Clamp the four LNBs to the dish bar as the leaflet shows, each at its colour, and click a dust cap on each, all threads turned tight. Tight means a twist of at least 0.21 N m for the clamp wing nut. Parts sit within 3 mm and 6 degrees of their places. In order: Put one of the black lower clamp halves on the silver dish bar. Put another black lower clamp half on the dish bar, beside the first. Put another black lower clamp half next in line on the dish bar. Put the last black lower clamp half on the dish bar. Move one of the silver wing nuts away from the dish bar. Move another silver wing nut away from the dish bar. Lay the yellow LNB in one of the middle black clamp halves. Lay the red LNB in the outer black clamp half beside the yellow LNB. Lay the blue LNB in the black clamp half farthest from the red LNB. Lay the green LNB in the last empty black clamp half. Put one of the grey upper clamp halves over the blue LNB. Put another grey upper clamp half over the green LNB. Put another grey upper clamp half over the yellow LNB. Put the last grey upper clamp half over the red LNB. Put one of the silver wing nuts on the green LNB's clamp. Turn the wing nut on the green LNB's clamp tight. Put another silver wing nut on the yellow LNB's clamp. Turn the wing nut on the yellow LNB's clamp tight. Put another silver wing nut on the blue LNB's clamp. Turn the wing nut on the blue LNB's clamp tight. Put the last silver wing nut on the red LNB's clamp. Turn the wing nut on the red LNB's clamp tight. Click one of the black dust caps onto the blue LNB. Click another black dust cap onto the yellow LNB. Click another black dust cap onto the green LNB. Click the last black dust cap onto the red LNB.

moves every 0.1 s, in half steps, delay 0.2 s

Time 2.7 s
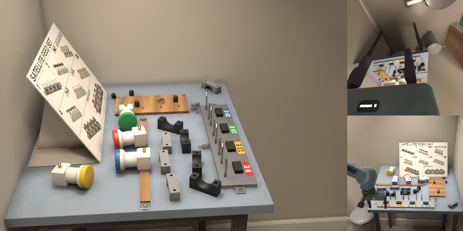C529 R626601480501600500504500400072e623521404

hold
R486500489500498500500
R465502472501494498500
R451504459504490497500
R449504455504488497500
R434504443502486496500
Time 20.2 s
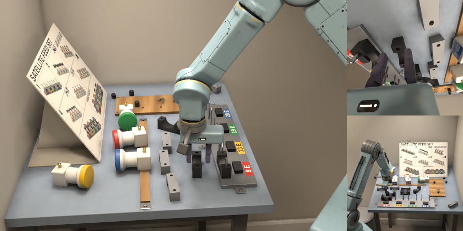C529 R510660477500600500400500505035e562546472

R504526499
hold
R500504500
hold
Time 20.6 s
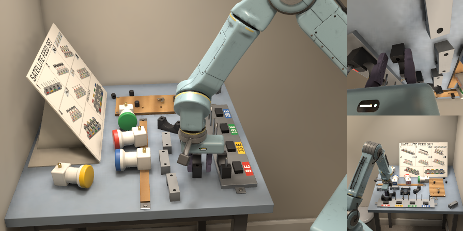C529 R511667477501600501400501506035e558549472

R500500500500500500478
hold
hold
hold
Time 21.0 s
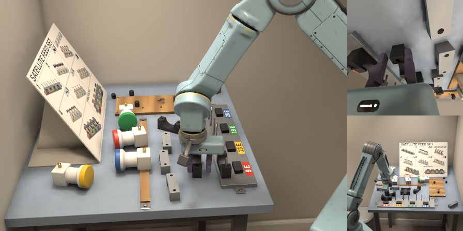C529 R511667477501600501400501506033e557550472

hold
hold
hold
hold
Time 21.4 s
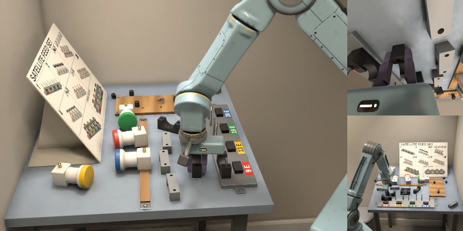C529 R511667477501600501400501506023e557550472

R500482500
R501460502
R507432508500498500500
R514412517500496500500
R531410536500494500500e573450511
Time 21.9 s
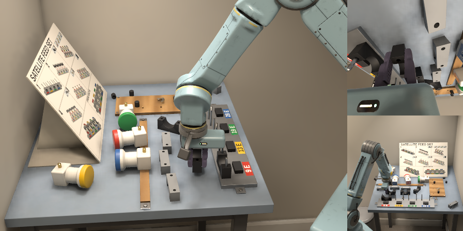C529 R511663477501600501400501506023e560547471

R547428554500490500500
R560458569500488500500
R562486568500490500500
R543510550500492500500
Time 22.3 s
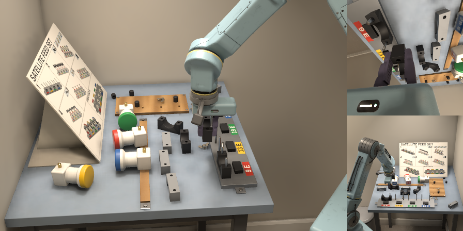C529 R519644487500600501400500500023e575537473

R522520526
R508516509
R503504503500500500500
hold
